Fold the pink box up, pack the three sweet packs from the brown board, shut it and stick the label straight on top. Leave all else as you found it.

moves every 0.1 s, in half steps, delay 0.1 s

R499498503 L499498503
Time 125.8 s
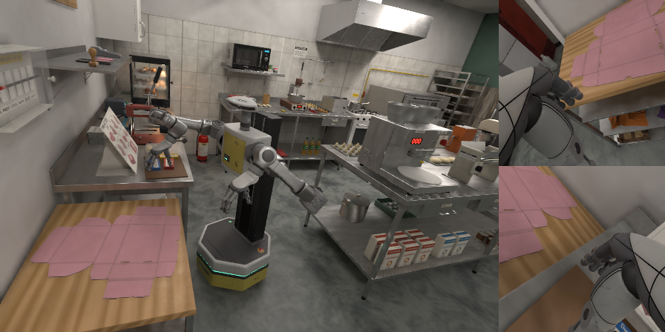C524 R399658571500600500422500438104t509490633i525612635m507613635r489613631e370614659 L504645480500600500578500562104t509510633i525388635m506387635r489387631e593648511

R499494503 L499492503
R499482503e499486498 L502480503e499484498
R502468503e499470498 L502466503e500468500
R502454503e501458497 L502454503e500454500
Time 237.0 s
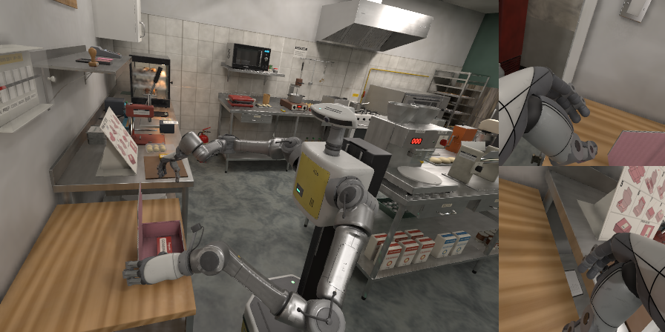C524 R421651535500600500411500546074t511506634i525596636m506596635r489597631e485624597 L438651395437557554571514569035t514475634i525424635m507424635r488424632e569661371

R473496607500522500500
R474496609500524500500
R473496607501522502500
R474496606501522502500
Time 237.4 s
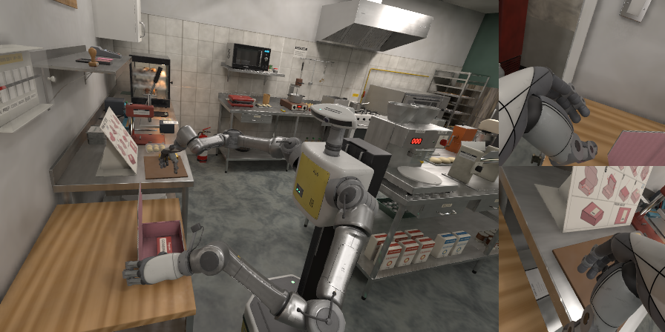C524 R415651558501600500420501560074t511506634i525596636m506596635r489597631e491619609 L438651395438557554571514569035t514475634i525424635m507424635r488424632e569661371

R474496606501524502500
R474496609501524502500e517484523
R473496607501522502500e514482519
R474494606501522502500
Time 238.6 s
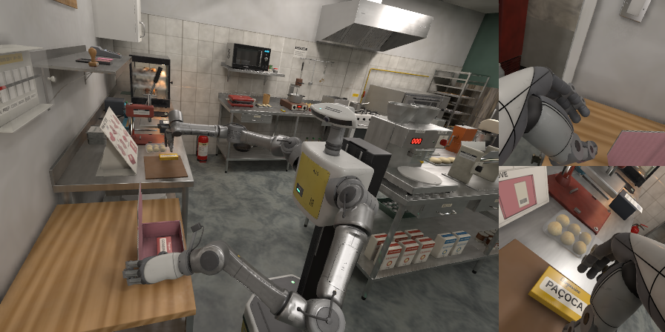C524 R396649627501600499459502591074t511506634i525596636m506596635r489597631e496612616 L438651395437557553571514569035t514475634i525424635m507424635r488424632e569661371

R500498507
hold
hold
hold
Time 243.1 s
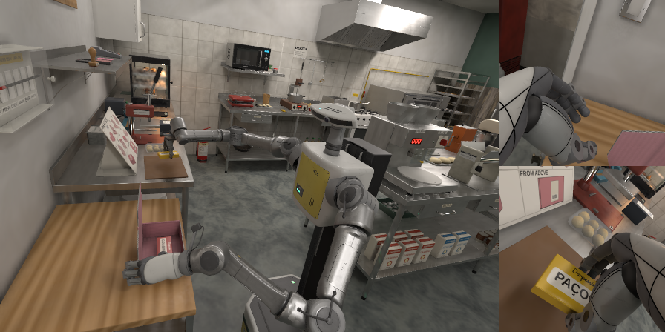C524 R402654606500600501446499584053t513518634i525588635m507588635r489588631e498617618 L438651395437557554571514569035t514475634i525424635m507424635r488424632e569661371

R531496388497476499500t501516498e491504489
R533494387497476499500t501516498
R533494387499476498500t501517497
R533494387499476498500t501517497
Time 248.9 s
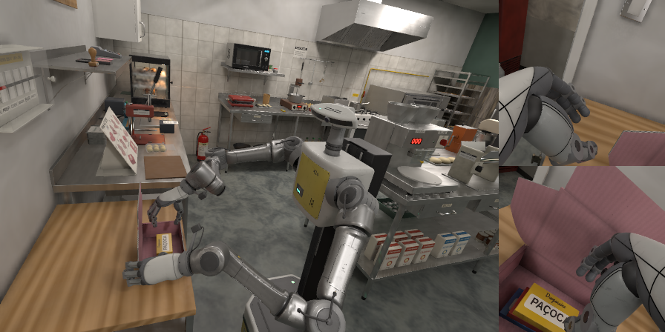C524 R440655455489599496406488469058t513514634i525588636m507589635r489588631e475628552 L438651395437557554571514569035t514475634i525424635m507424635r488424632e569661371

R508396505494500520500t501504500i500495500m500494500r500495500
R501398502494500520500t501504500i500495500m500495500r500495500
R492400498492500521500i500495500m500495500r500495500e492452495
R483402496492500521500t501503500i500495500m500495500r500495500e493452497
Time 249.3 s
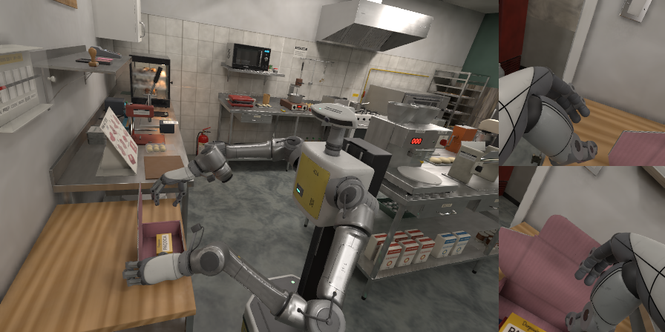C524 R440633455473596491409472470046t514520634i525581636m507582635r489582631e473620553 L438651395437557554571514569035t514475634i525424635m507424635r488424632e569661371

R471412492494500520500t501504500i500495500m500495500r500495500e495458489
R454438487495500515500i500495500m500495500r500496500e498472485
R439464482496500509500t501504500m500496500r500497500e499484484
R424490477t501504500e501492478
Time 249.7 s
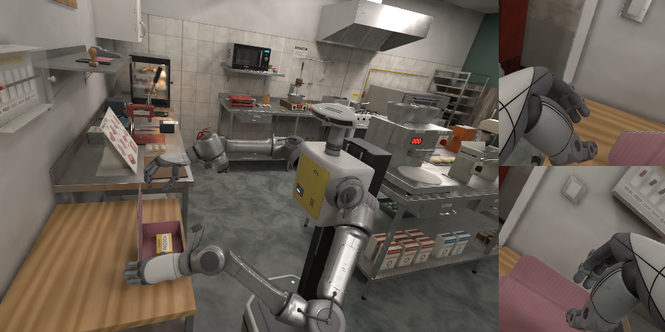C524 R431617452462591488413460472035t514524634i525575636m507575635r489576631e472611551 L438651395437557554571514569035t514475634i525424635m507424635r488424632e569661371

R427504477t500501500i500499500m499500500e501498476
R458504489499500503500t500506499i499495499m500498500
Rt500501500i500499500m500500501
R502498503t500503500i500499500m500499500
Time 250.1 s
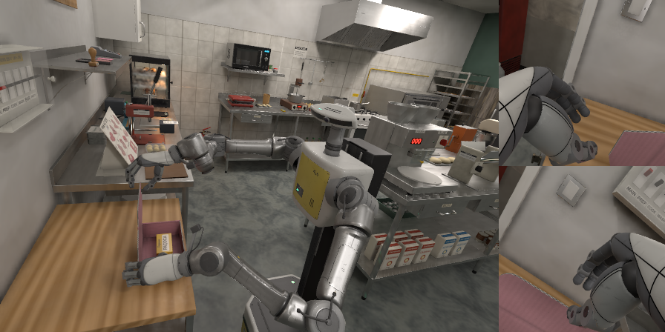C524 R419617448460591488414458472028t515528634i524571635m506573635r489575631e472609547 L438651395437557554571514569035t514475634i525424635m507424635r488424632e569661371

Rt500499501i500503501m500501500
Ri500502500
hold
R501500502
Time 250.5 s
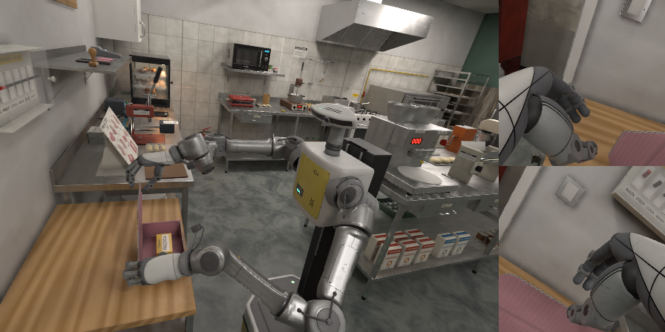C524 R419617448460591487414458472030t515528634i525573636m506574635r489575631e472609547 L438651395437557554571514569035t514475634i525424635m507424635r488424632e569661371

hold
hold
R505522504t500502500m500499500r500499500
R508544505t501504500i500496500m500496500r500496500
R508552505t501504500i500495500m500495500r500495500
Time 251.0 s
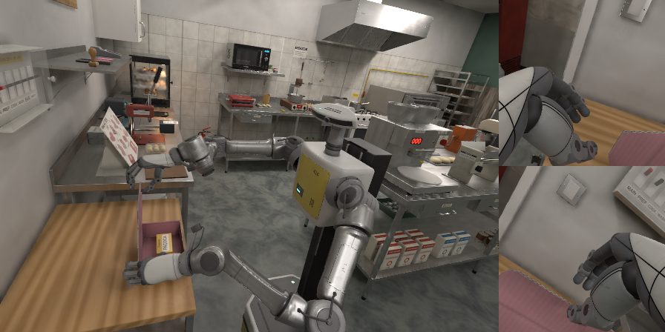C524 R420621448460591487414458472029t515529634i525574635m506574635r489574631e473610547 L438651395437557554571514569035t514475634i525424635m507424635r488424632e569661371

R508546505t500501500i501500500m500499500
R507530503t501508498i500497499m500498499
Rt500501500i500499500m500499500
Rt500504499i499497500m500498500
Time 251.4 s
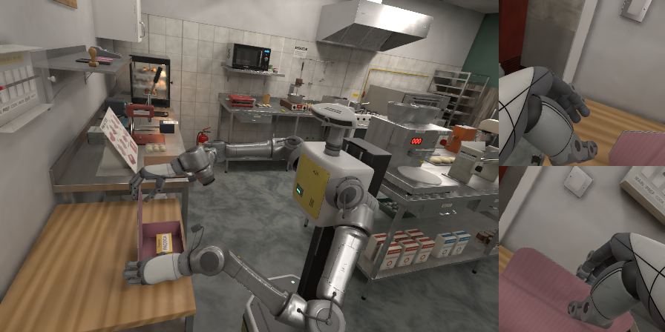C524 R421629448460591487414458472019t516535634i525570635m506570635r489570631e473617548 L438651395437557554571514569035t514475634i525424635m507424635r488424632e569661371

Rt500498501i500501501r500499500
R500498504t500502500i500497500m500496500r500495500
Rt500502501i500495500m500495500
Rt501504500i500494500m500495500r500495500
Rt501504500i500495500m500495500r500495500
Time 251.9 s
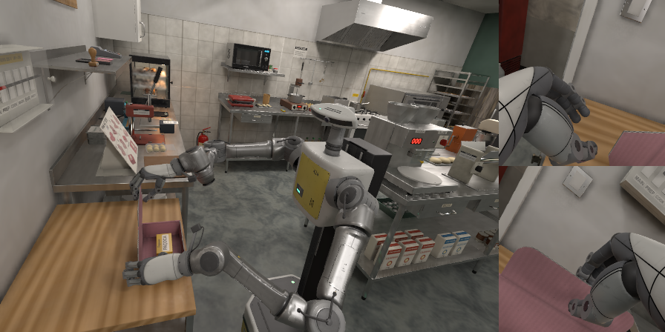C524 R421629449460591487414458472014t516536634i525566635m506566635r489566631e473617549 L438651395437557554571514569035t514475634i525424635m507424635r488424632e569661371

Rt501505500i500495500m500495500r500495500
Ri500494500m500495500r500494500
Rt501504500i500494500m500495500r500494500
R502498503499500503500t500501499i500497499m500499499r500499499
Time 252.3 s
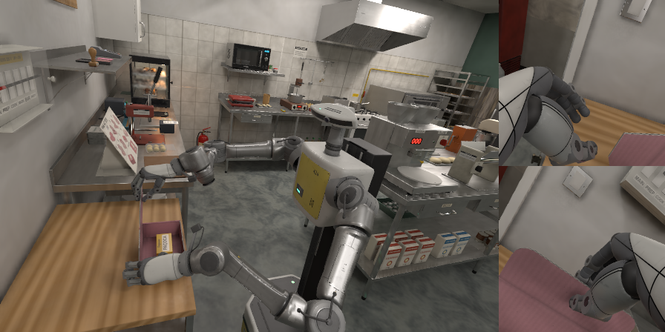C524 R421629449460591487414458472003t517541634i525560636m506560636r489560632e473617549 L438651395437557554571514569035t514475634i525424635m507424635r488424632e569661371

R509504506495500515500t502516494i498493496m500497498r500496498e501512509
R516508507491500527500t504530487i497486493m500494496r500495498
R520510509487500532500t505536481i496481491m499490495r500495498
R520512509488500534500t504534482r500493497
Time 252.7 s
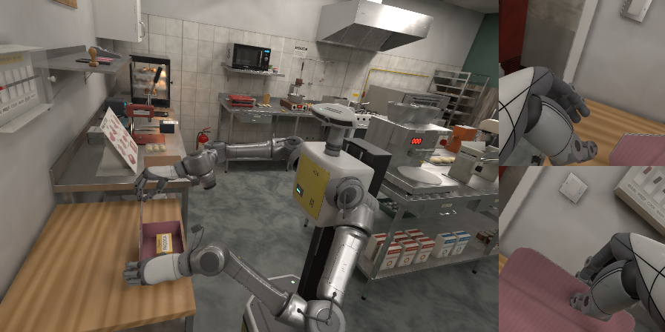C524 R422629449451586485419448473000t517543634i524558635m507558635r489559632e473620551 L438651395437557554571514569035t514475634i525424635m507424635r488424632e569661371

R519514507489500535500t504533483m499489495
R518518505489500535500t504532483i493480490e510542512
R515522505488500534500t504533483e511542514
R512526504488500534500t504532483m500489494e514546510
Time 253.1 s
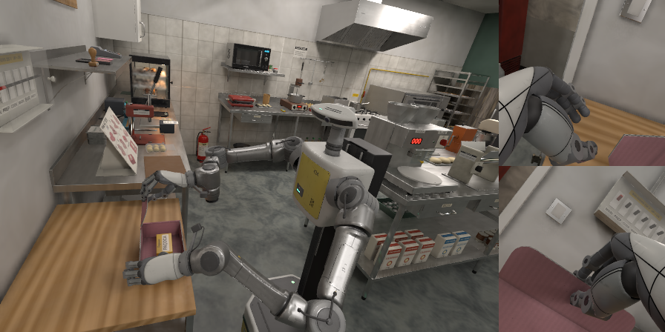C524 R425630450431569478434428479000t518544633i527558635m506558635r489560632e475628555 L438651395437557554571514569035t514475634i525424635m507424635r488424632e569661371

R509532504489500535500t503532484e514546508
R507538503489500535500t503531484r500492496e515544505
R504542502488500534500t503531484e516544499
R502546503488500534500t503530484e516542495
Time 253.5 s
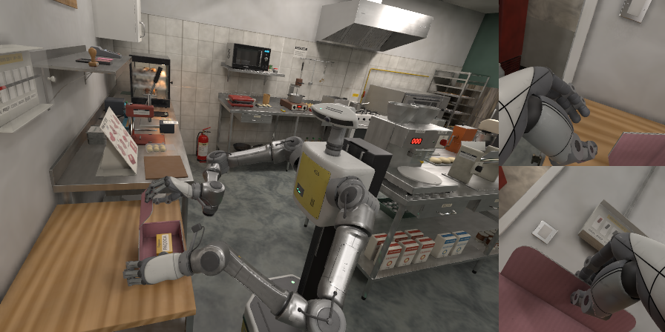C524 R427633451416547473455412485000t518546633i525558635m506559635r489560632e478636557 L439651395437557554571514569035t514475634i525424635m507424635r488424632e569661371

R501554502488500534500t503531484r501494497e517544489
R498560501490500530500t502524489i496484493m500492496r500496498e516540485
R497552499493498516500t501509497i499495498m500497499r500499500
R494536499t500501499i501500500m500500501r499502501
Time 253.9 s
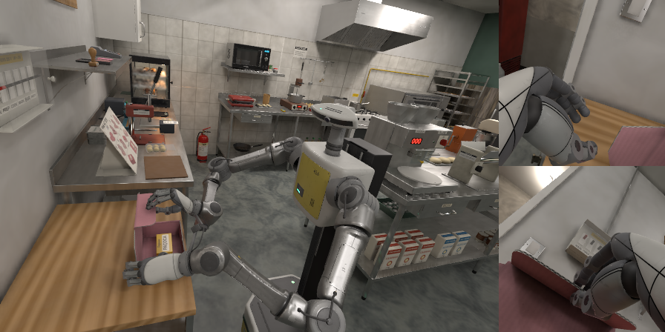C524 R427642451407523470478403493000t517544634i524558635m506558635r489558630e481645555 L438651395437557554571514569035t514475634i525424635m507424635r488424632e569661371

R494532499501500497500t500501499i501500500m500499500
R498530501
R522528509m500496498r500500499
R547526518t500502499i500497498m499495497r501501499
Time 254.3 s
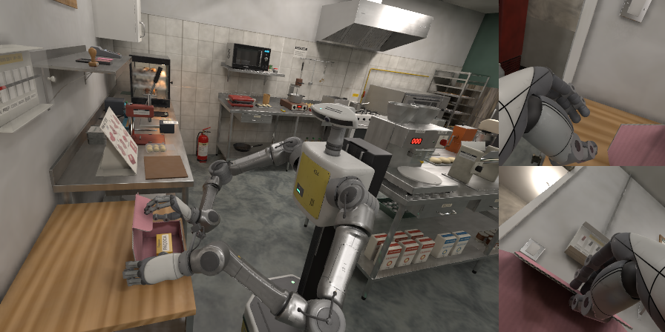C524 R427648451407520470481402494009t517540634i526564637m507566638r488561632e482648554 L438651395437557554571514569035t514475634i525424635m507424635r488424632e569661371

R551522532500498488500t500499498i500500497m499496496r501505499e509516532
R540516541501494478500t500502498i499497497m499491495r501503500e505504549
R529508550500492469500t499496500i499502498m500499497r500504500e504496563
R525502558499492465500t499495502i499504501m500503500r500504500e507492571
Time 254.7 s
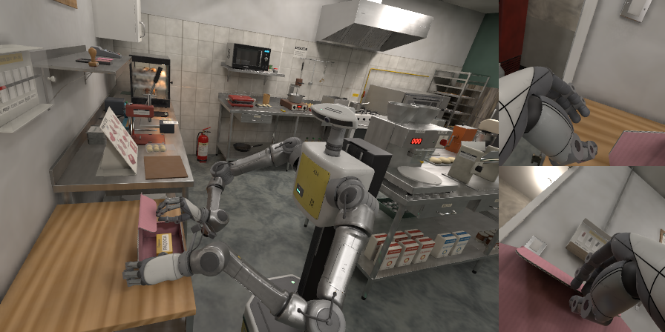C524 R436652456409527468474404493008t517539633i526564634m506564634r489565631e484651561 L438651395437557554571514569035t514475634i525424635m507424635r488424632e569661371

R519498561499492465500t498491501i500508501m501509501r500507500e506484574
R516500559499492465500t499495501i500504501m501506502r500503501
R506500558495492465500t499494500i500505500m500506501r500505500
R498500558490494466500t500498500i500502501m500502501r500501500
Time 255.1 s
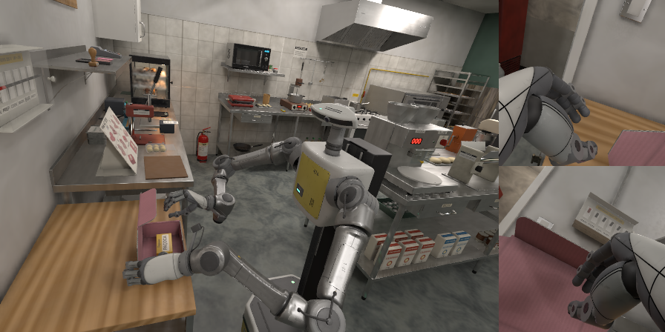C524 R441654470423551461448415491023t515531634i525570635m507570635r489571631e486647581 L438651395437557554571514569035t514475634i525424635m507424635r488424632e569661371

R490496559486496466500t499496500i500504500m500504500r500504500e512472568
R482496558484496467500t500499500i500501500m500501500r500501500e514466567
R478494559483496468500t500497500i500502500m500503500r500503500e518466567
R476494560483498468500m500501500r500501500e520464565
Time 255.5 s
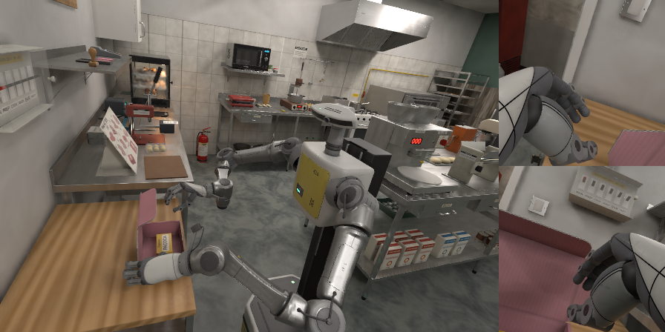C524 R439654480438563454430428496029t515528634i525573635m507574635r489574631e489642592 L438651395437557554571514569035t514475634i525424635m507424635r488424632e569661371

R473496559481498467500t500498500i500502500m500502500r500502500e522464562
R474496556481498467500e523462559
R471496556483498468500t500498500i500502500m500502500r500502500e522460554
R468496551483498468500i500501500m500501500r500501500e520464544
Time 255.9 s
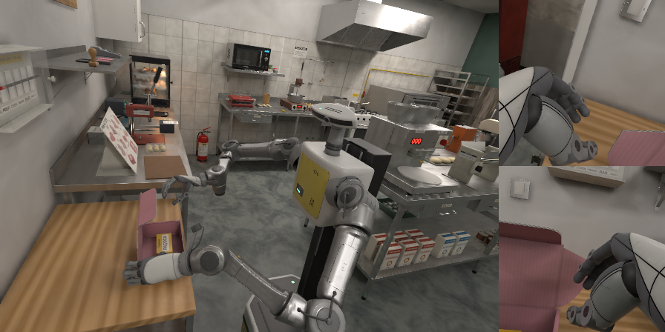C524 R434654492455569444415448503033t515526634i525575635m507575635r489576631e494634606 L438651395437557554571514569035t514475634i525424635m507424635r488424632e569661371

R458494543480498472500t500499500e516468533
R449492535478498476500
R434490523476500477500
R421490514476502480500
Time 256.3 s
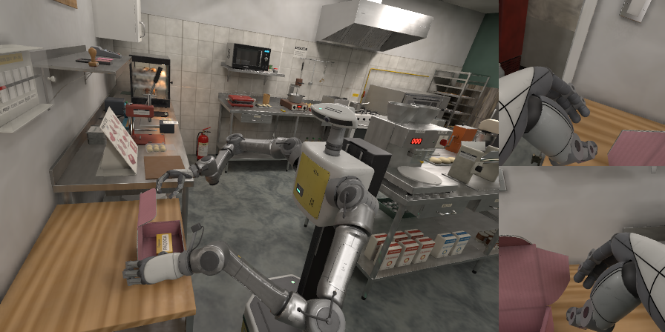C524 R425653501471568432406468507035t514525634i525576635m507576635r489577631e498627614 L438651395437557554571514569035t514475634i525424635m507424635r488424632e569661371

R415490504476502480500
R418492502477502482500
R451492500485504491500e481496477
R484494501e490498488
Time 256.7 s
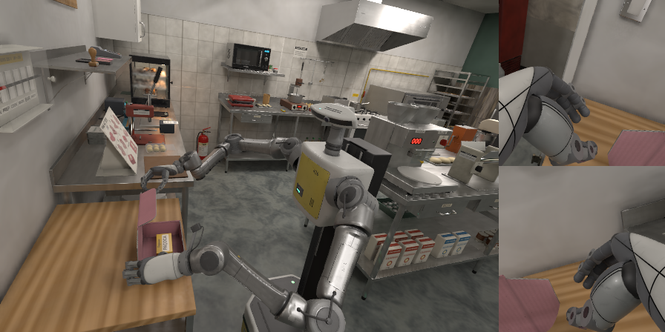C524 R408652502481558421402485512035t514525634i525576635m507576635r489577631e494627611 L438651395437557554571514569035t514475634i525424635m507424635r488424632e569661371

R500496500501502502500e496502493
Re500508496
hold
hold
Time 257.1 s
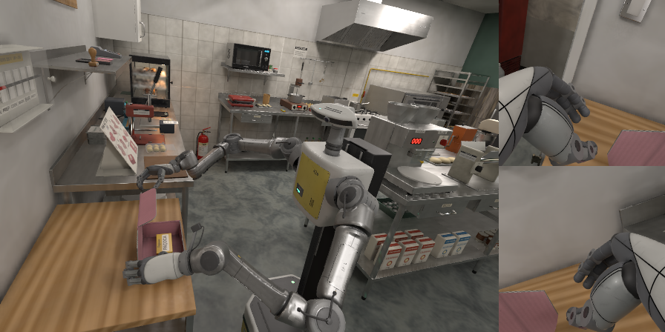C524 R406651502481557420402486514035t514525634i525576635m507576635r489577631e494626610 L438651395437557554571514569035t514475634i525424635m507424635r488424632e569661371

hold
hold
R504496500
hold
R503496498
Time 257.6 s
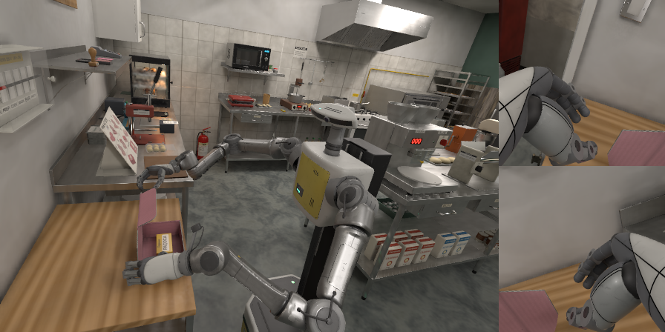C524 R406651502481557420402486514035t514525634i525576635m507576635r489577631e494626610 L438651395437557554571514569035t514475634i525424635m507424635r488424632e569661371

hold
hold
R503498501
R498498485502496492500t501503500i500497500m500497500r500497500 L494496513503504493500t501496500i500502500m500503500r500503500
R487498461505488478500t500505500i500498500m500499500r500496500 L480496536507510481500t500496499i500501500m500501500
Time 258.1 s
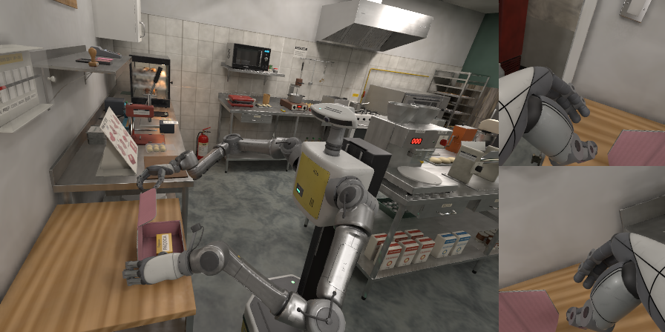C524 R406651502481557420402486514035t514525634i525576635m507576635r489577631e494626610 L438651395437557554571514569035t514475634i525424635m507424635r488424632e569661371

R490496447507488477500t501514497i499493499m500496499r500495500 L471496549508510479500t501487497i500506499m500503499r500505500
R505494447504494488500t500501500i500498500m500498500r500499500 L477498550504506488500t500498500i500501500m500502500
R519496451t500501500i500496500m500496500r500496500 L485496552501502494500t500499501i500503500m500504500r500504500
R524496452m500496501e480506465 L489494554t500501502i500502501m500504501
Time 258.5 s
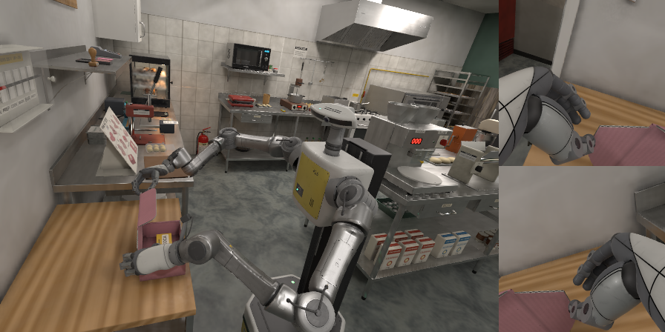C524 R405651492494561421400499507021t516534633i524571635m507573635r489572631e487616602 L433651404448561560576502565022t516466633i525428635m507427635r488428632e560656372

R517498463t500504499m500499499e484504470 L491496541i500503500
R509498480t501515496i499492498m500497499e491506482 L496498519t500496499m500501500
Rt500500501i500499500m500499500 Lt500500499i500502500m500501500
Rt499501500i500498500m500498500r500499500 Lt500501500
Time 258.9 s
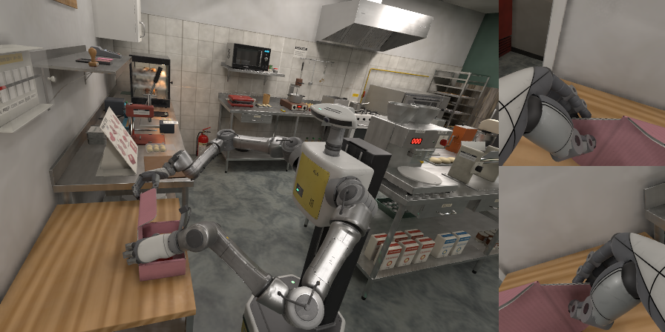C524 R408651484494561421400498507016t516537632i524567635m507570634r489569631e484618598 L431651413448561560576501565020t516467634i525430635m507431636r488431632e556657376

Rt500508498i500495499m500496499r500498499 Lt500498501i500502501m500504500r500505500
Rt502524490i498486495m500491497r500496499 Li500505500m500506500r500506500
Rt503529486i498483493m499490496r500495499 Lt501495500i500506500m500506500r500504499
Rt502523488i498487494m499492497 Lt501494500i500506500m500506500r500499499
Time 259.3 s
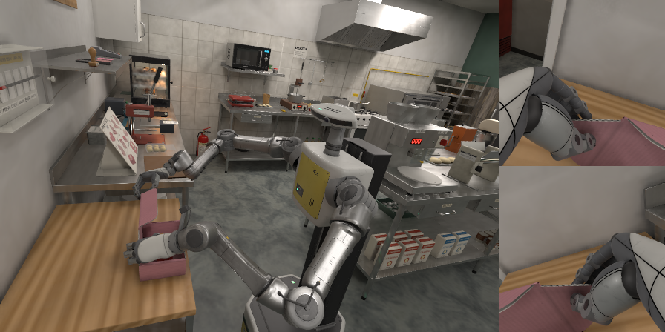C524 R408651484494561421400498507001t518545631i524560633m507565634r489568631e484618598 L431651413448561560576501565015t516465635i525433636m507434636r488434632e556657376

Rt502522489i498486494r500495499 Lt501495500i500506500m500506500
Rt502522489m500492497 Lt501495500i500506500m500506500
Rt502523488i499485494 Lt501495500i500506500m500501499
Rt502524488m500492497r500496499 Lt500499499i500502499m500503498
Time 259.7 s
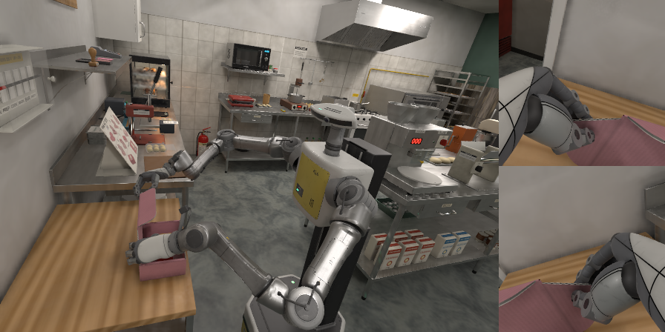C524 R408651484494561421400498507000t518547630i523559633m506563633r489566631e484618598 L431651412448561560576501565003t517459635i525441636m507440637r488433631e556657376

Rt502524488 Lt501486494i499508496m499507496r501501500
Rt502525487i497485493m500491497 Lt503473487i497515492m499512495r501503499
Rt502525487i497484493r500496499 Lt505464481i496519490m499513493r500505499
Rt502525487 Lt504466482m499513494r500504499
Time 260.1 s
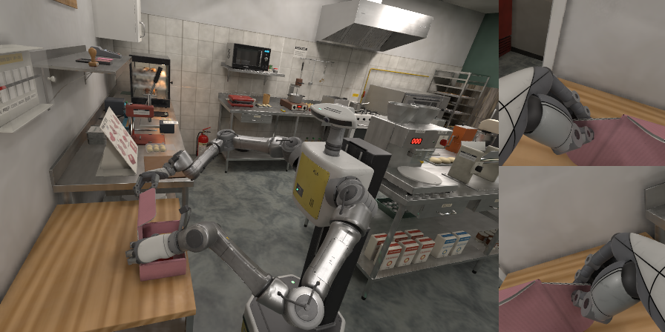C524 R408651484494561421400498507000t518547630i523559633m506562634r489566631e484618598 L431651413448561560576501565000t517456634i525444635m506441636r489435631e556657376

R507500500502508499500t502525488i499483493r500496499 L507498503500492500500t504466483r500503499
R516500499502524499500t502526487m499491496 L511498507499478498500t504467483r500503499
R523500500502534499500t502526487 L518498510499466498500t504467483
R526500500502538499500t502526486m499490496r500495498 L518500514499462498500t504467482m500513493
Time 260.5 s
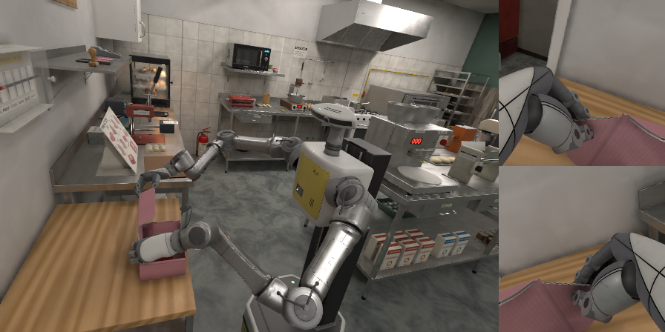C524 R409651484488562422401498514000t518547631i525559634m507562634r488566631e484620598 L432651413445562556572501570000t518456634i524444635m506441636r489436630e555659378

R527500497503538498500t502527486 L517500515499462498500t503467482e479522542
R526500496503538498500t502527486 L516500518498462497500t503467483r500504499e474516542
R525500491503538498500t502527486 L517500520498462497500t503467483e468512546
R526500488502538496500t502527486 L515500524500462496500t503467483
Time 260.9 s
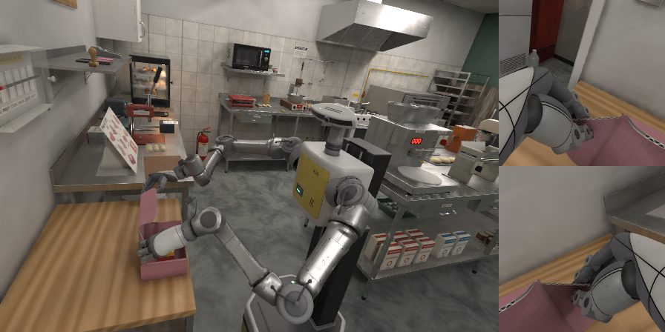C524 R413651485467563430409498541000t518547631i525558634m506562635r488566631e483625593 L435651415432563538550502587000t518456633i524444635m507441636r489436631e552665387

R528500485502538496500t502527486e478512436 L514500529500462496500t503467483
R531500478505536497500t502526486i496483492 L512500535500462496500t503467483r500504499
R538502462503532501500t502526487e484534411 L508502550499466498500t503468483
R543504440498528504500t502526486i498482491r500497499e493558395 L500504571499474506500t502468483i496521490
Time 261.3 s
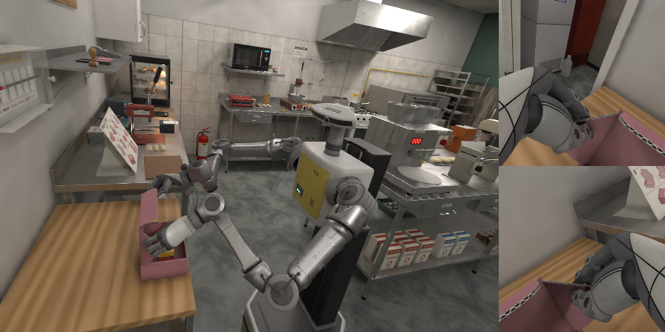C524 R417651483451565442423499564000t518547631i523559634m506562635r488564631e479628581 L438651419426565518524501597000t518455633i524443635m507441635r489438630e545667398

R537506442498518504500t502526486i502480491r500499500 L496504569499484506500t502469484m499512495r500502499
R520508464499508503500t501527486m501494497r500499500 L494504544499494503500t502469484i496522490m499510496
R511506479t503528485i504478491m501491496 Lt504467482i495524489m499511494
Rt503527485 Lt504467482
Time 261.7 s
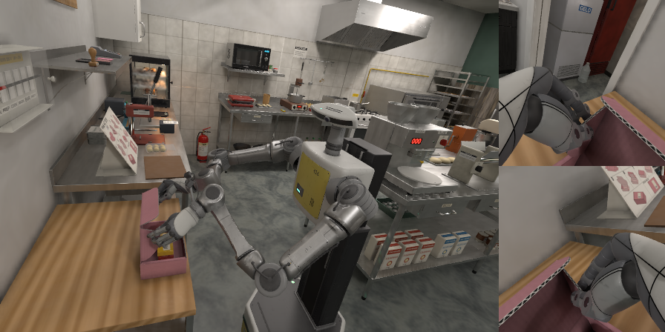C524 R423651476439563451435496576000t518546632i517564635m505561634r488561630e478636566 L438651428422562504508503600000t518455633i526438637m506442636r489441629e539668409

Rt503526486r500499500 Lt504468482
Rt502525486 Lt504468482
Rt502524486i492473489 L498502515t504469483
R519506486496490509500t501518491i491477492m499492496e509526504 L507510519498508508500t502476488i497523491m501510495r500499501
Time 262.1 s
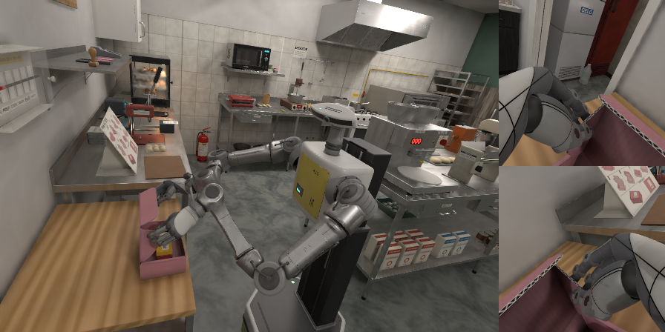C524 R423651476439563452436497577001t518548631i532569637m507562635r488560629e478636565 L438651428422562503507503600000t518454633i524436637m505441636r489442629e539668409

R535518492493490523500t500513494i492480493m499493497r500501501e523556514 L521522522494508520500t502481492i498520493m501509496
R544526498490490532500t500509496i495481494m500494498e534574521 L534530524490508530500t501485494i499517494m501508497r500498501
R545530500489492535500t500507497i497483495m500495498r500501501e542578521 L534534521490508532500t501488495i500516495m501507497
R542536502488494534500t500506498i498484496m501496499e545578519 L532540518491506531500t501489496i499515495
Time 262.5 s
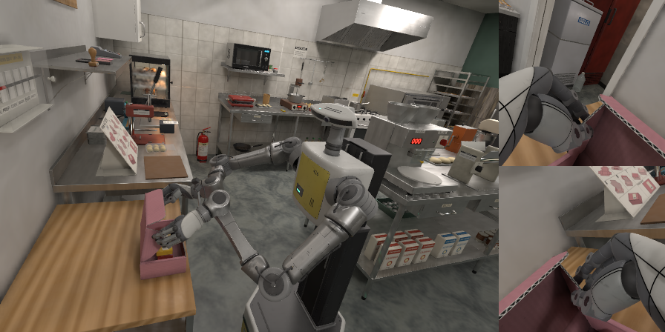C524 R427654477432552449436492576004t518546632i525570637m506563635r488560630e483646567 L442653430414552501507509599000t518454633i524436637m506440636r489440630e545673407

R535538504490494532500t500506498i499485496m500497499e548574520 L530542514491506531500t501490496i499514495m500506497
R532542506490492532500t500505498i499486496e552570522 L529546512490506532500t501491497i499513496
R529544508491492534500t500506497m500498499e553564524 L526550507487506532500t501491497i499512496
R525548510491494534500t500506498i499487497m500499500e552560522 L525552503489508531500m499505498
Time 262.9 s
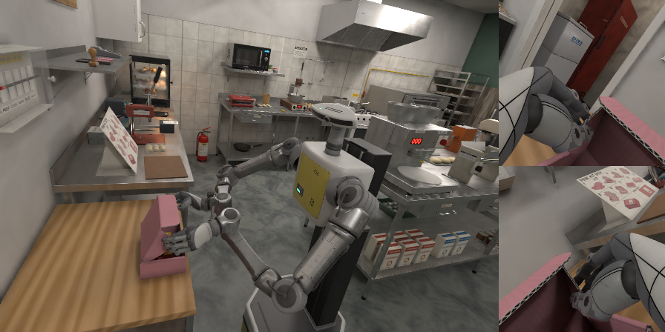C524 R434660479422530445439482577005t518544633i525570637m506561635r488561631e493662571 L449660432404529499504518598000t518455634i525437637m507441636r489440630e557681404

R521546511492494533500t500507497i499488497e566568518 L523552500489508531500t502491497
R514534508495494522500t500507497i499489497m500499499e558558513 L514540500491506520500i498510497m500503499r500499501
R509516504499494510500t500507497i499490497m500499499e530528507 L506522501495504508500t502491497
R506502499500496504500t500507498e507506503 Lt502491497
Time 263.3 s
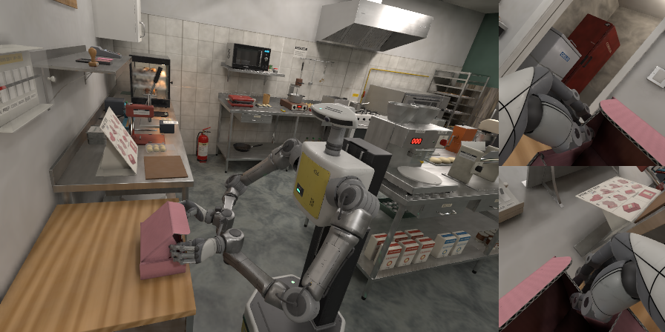C524 R438668482419509442442474577004t518544633i525567637m506560635r488561631e505675575 L454668433400509500503527596000t517456634i526438636m506442636r489439631e566684400

R502498496t499507498i499491498 Lt503491497r500501500
Rt500508497 L500504500t503492497i498509497m500502499
Rt501517493i498486496m500497499r500499500 Lt501496499i499504499m500501500
Rt503529485i497478492m500493497r500497499 L502504499499500498500t500501500i501500500m500499500r500499500
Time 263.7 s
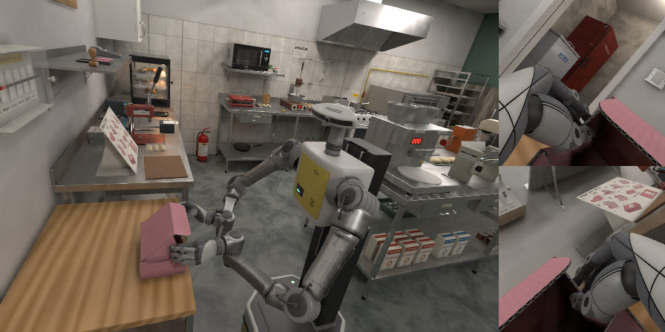C524 R438669482420508441441473576004t518544633i526568637m506560634r488561631e506676575 L454668433400507501503527596000t517456634i525438637m507442636r489439631e566684400

Rt503531483i496476490m500492496r500496499 Li500499500r500498500
R502498496t503530483i496476490m499490495 L502502499499500498500t500499500i500501500m500501500r500499500
Rt503529484m499489495 Lt500499500i499503499m500501500r500499500
Rt502528484i498478491r500498500 L504500500499500498500t500500499r500499500
